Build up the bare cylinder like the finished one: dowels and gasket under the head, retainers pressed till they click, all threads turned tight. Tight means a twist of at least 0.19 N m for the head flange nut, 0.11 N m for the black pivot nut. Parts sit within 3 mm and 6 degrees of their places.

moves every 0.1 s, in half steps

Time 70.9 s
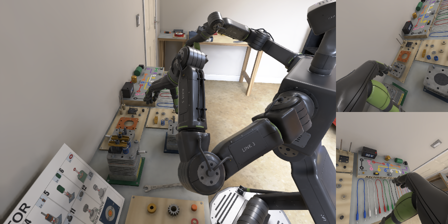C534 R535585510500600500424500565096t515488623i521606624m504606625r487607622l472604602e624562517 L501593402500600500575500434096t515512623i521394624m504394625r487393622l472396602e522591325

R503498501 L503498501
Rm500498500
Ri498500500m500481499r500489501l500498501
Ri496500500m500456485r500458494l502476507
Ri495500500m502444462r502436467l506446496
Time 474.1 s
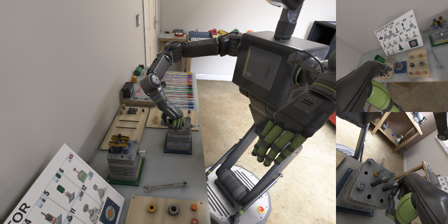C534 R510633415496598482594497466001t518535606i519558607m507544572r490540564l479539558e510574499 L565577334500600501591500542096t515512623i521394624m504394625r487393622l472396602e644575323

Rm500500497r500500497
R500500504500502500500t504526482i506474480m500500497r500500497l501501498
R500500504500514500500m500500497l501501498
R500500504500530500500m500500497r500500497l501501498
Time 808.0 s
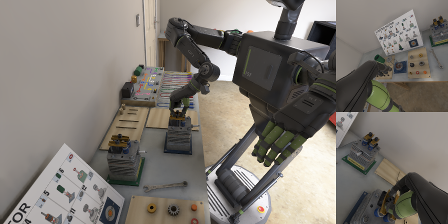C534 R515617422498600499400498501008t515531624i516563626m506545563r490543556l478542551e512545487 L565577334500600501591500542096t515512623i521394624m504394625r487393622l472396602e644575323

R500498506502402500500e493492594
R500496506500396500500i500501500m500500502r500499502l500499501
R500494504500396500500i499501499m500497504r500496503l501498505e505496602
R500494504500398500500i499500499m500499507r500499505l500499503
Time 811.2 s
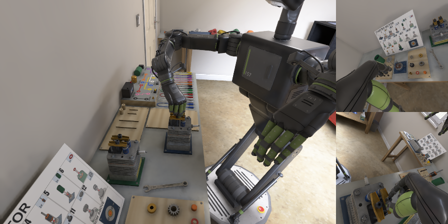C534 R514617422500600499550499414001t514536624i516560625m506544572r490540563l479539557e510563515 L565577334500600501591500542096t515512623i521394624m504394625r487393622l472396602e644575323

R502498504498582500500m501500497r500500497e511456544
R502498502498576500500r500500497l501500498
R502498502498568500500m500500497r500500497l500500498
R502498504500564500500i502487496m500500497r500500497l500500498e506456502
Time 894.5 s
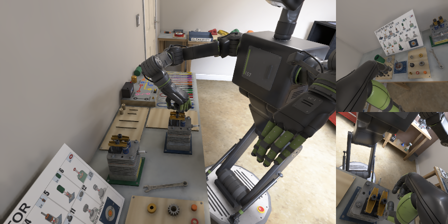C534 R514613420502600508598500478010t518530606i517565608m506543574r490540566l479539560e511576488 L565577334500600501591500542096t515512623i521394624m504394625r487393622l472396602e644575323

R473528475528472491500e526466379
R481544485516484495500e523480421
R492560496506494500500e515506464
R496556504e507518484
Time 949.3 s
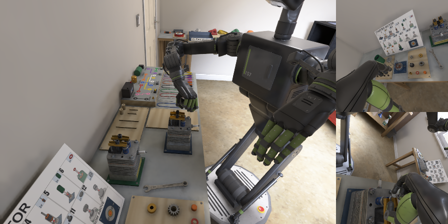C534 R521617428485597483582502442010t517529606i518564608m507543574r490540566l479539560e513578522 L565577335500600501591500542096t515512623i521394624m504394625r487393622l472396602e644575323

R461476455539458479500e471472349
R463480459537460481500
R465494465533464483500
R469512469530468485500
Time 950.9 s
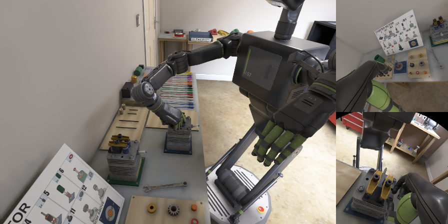C534 R510630416506598521598498483010t517529606i518564608m507543574r490540566l479539560e515578473 L565577334500600501591500542096t515512623i521394624m504394625r487393622l472396602e644575323

R502512504
R502512504
R500510502
R500506502
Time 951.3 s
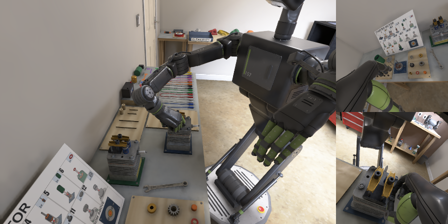C534 R510633416506598521598498483010t517529606i518564608m507543574r490540566l479539560e516580472 L565577334500600501591500542096t515512623i521394624m504394625r487393622l472396602e644575323

hold
hold
hold
R502498506t500505500i500495500
hold
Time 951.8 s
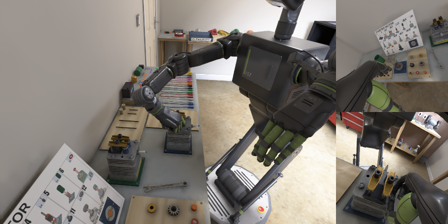C534 R510633416506598521599498483009t517530606i518564608m507543574r490540566l479539560e516580473 L565577334500600501591500542096t515512623i521394624m504394625r487393622l472396602e644575323

R502498506
Rt500502500i500495500
Rt500497500i500499500
Rt501509494i502489493m500500499r500501498l500500499
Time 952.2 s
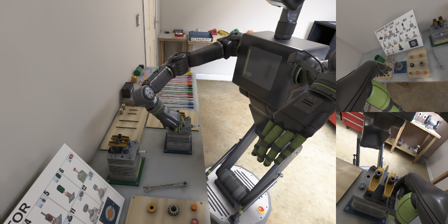C534 R510633417506598521598498483004t517532606i518559608m507543574r490540566l479539560e516580473 L565577334500600501591500542096t515512623i521394624m504394625r487393622l472396602e644575323

Rt503521486i505480485m500500497r500500497l500500497
Rt505528480i507474478
Rt504527481m500500497r500500497l501500497
Rt504528480i507472477m500500497r500500497l501501497
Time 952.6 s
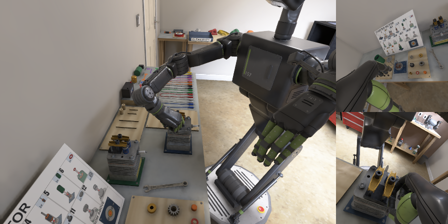C534 R510633417506598521599498483001t517536605i518559608m507543570r490540563l479539556e516580473 L565577334500600501591500542096t515512623i521394624m504394625r487393622l472396602e644575323

R500498502500504500500m500500497r500500497e500494498
R500498500500508500500i507471476m500500497r500500497l500500498e500496500
R500498498500510500500i507471475m500500497r500500497l500500498e500498498
R500500496500510500500
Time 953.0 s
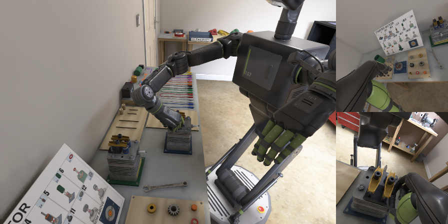C534 R510633417507597521597498478000t517536606i519560608m507543567r491540559l479540553e515579474 L565577335500600501591500542096t515512623i521394624m504394625r487393622l472396602e644575323

R498500494500510500500t505527479m500500497r500501498l500501498
R498498492498510500500
R498498492498510500500
R496498490498510502500m500501498r499501499l500501499
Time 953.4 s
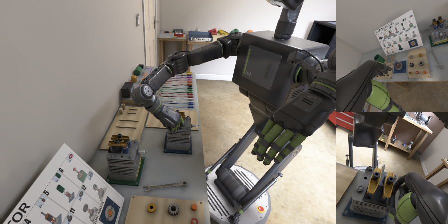C534 R510633417509597521596497472000t517537606i519560608m507543564r491541557l479541552e515580475 L565577335500600501591500542096t515512623i521394624m504394625r487393622l472396602e644575323

R496498490500508502500
hold
Rm500501500r500501499
R498498492498502500500
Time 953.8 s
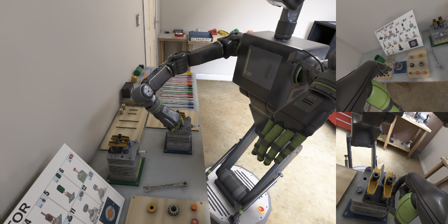C534 R510633416509597521595498470001t518537606i519560608m507545563r490542556l478542551e515580475 L565577335500600501591500542096t515512623i521394624m504394625r487393622l472396602e644575323

hold
hold
R498498490500506502500
R496498490498512502500
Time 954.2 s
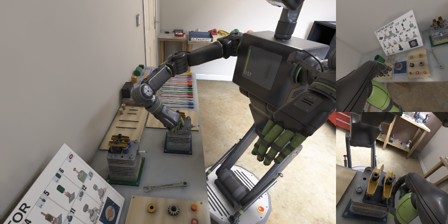C534 R510633416509597521595498468001t519537606i519560608m507545563r490542556l478542551e515580475 L565577335500600501591500542096t515512623i521394624m504394625r487393622l472396602e644575323

hold
hold
hold
R500498494t502521485i504475482r500501500
R502498498t500508496i501490495
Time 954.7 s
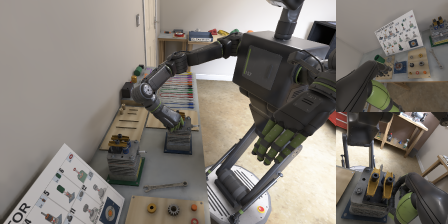C534 R510633416510598520594498466001t519537606i519560608m507545563r490542556l478542551e514580477 L565577335500600501591500542096t515512623i521394624m504394625r487393622l472396602e644575323

R502500502500502500500t500499500i500501500r500499500
R502500502t500497500i500504500r500499500
Rt501494501i500506500
R504498504t500493500i499506499m500499505r500500503l500499501
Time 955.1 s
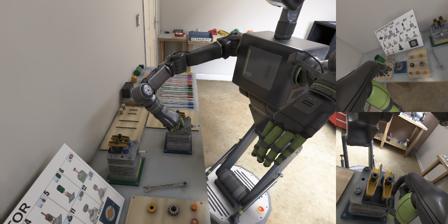C534 R510633416510598520594498465006t519533606i519563609m507545563r490542556l478542551e514581478 L565577334500600501591500542096t515512623i521394624m504394625r487393622l472396602e644575323

Rt499495500i499502499m500499506r500499504l500498505
Rt499498500m500500506r500499508l500499504
Rt499500500m500500506r500499506l500499503
Rm500499505l500500502
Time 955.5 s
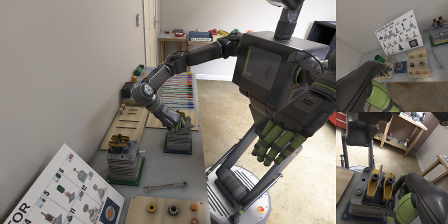C534 R510633416510598520594498465011t518529606i518565608m507544570r490540564l478540555e514581478 L565577334500600501591500542096t515512623i521394624m504394625r487393622l472396602e644575323

Rr500500502
Rm500500502l501500502
Rr500500501
Rl500500502
R500496502l500500502
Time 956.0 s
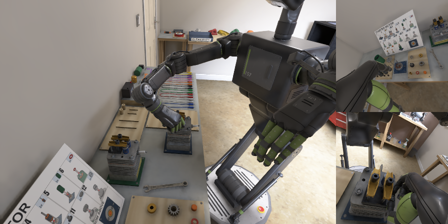C534 R510633416510598520594498465011t518529606i518565608m507544574r490540566l478540558e514581478 L565577334500600501591500542096t515512623i521394624m504394625r487393622l472396602e644575323

R500490502
R502482502
R502480504
R502480504
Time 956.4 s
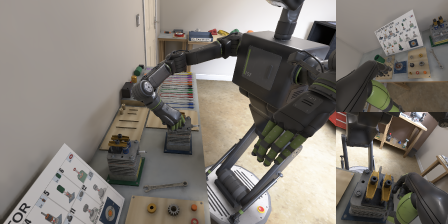C534 R510630416510598519594498465010t518529606i518565608m507544574r490540566l479540559e514580479 L565577334500600501591500542096t515512623i521394624m504394625r487393622l472396602e644575323

hold
hold
hold
hold
R502480504t499495500i499504500
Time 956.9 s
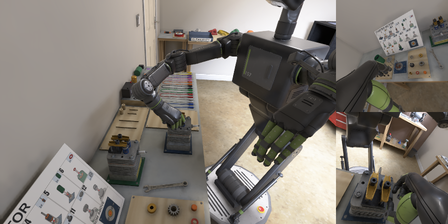C534 R510629416510598520594498465011t518529606i518565608m507544574r490540566l479540559e514579479 L565577334500600501591500542096t515512623i521394624m504394625r487393622l472396602e644575323

R502458504
R502436508500504502500e490466512
R507424516498508502500e485462525
R513420530498514502500e486466554
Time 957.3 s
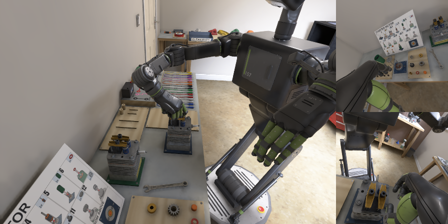C534 R511615418509598519592499461017t517524606i517569608m507544574r490540566l479540559e511573483 L565577334500600501591500542096t515512623i521394624m504394625r487393622l472396602e644575323

R519426543496522504500
R524436559494532506500
R528446569494538506500
R532454573494540506500
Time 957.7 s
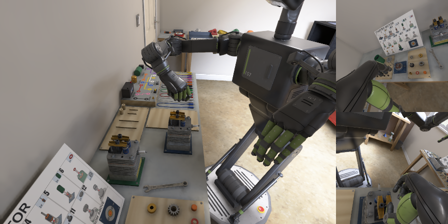C534 R516602431508599513580501440017t517524606i517569608m507544574r490540566l479540559e509568504 L565577335500600501591500542096t515512623i521394624m504394625r487393622l472396602e644575323

R534458573494542506500
R534460575494542508500
R536460575494542508500
R536460575494542506500e546476611
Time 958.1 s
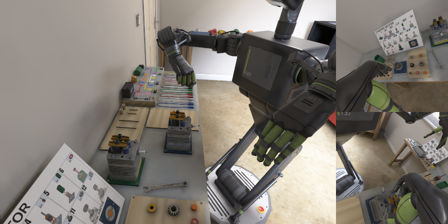C534 R523594447505600506557502418017t517524606i517569608m507544574r490540566l479540559e515565530 L565577334500600501591500542096t515512623i521394624m504394625r487393622l472396602e644575323

R534460575494542506500
R532464573494540508500
R530472569494538508500
R524498547496526504500
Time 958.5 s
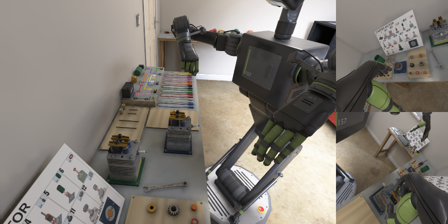C534 R530587462499600500530500405017t517524606i517569608m507544574r490540566l479540559e529561553 L565577335500600501591500542096t515512623i521394624m504394625r487393622l472396602e644575323

R513520524498514502500
R504518508
hold
hold
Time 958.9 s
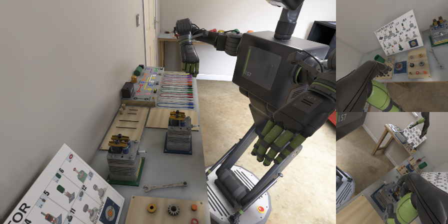C534 R530590463499600500527500404017t517524606i517569608m507544574r490540566l479540559e533562557 L565577334500600501591500542096t515512623i521394624m504394625r487393622l472396602e644575323

hold
hold
hold
hold
hold
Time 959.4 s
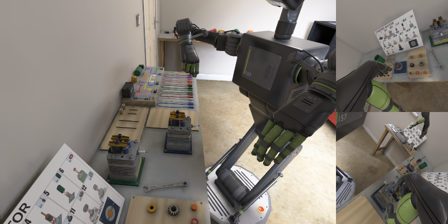C534 R531590463499600500527500404017t517524606i517569608m507544574r490540566l479540559e533562557 L565577335500600501591500542096t515512623i521394624m504394625r487393622l472396602e644575323

hold
hold
hold
hold
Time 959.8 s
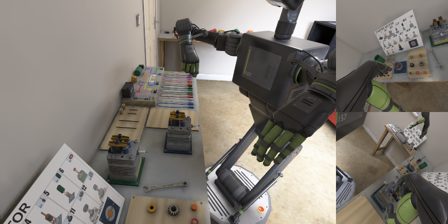C534 R530590463499600500527500404017t517524606i517569608m507544574r490540566l479540559e533562557 L565577335500600501591500542096t515512623i521394624m504394625r487393622l472396602e644575323

hold
hold
hold
hold
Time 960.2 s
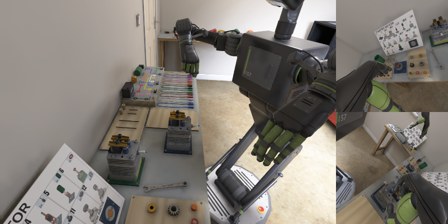C534 R530590463499600500527500404017t517524606i517569608m507544574r490540566l479540559e533562557 L565577335500600501591500542096t515512623i521394624m504394625r487393622l472396602e644575323

done
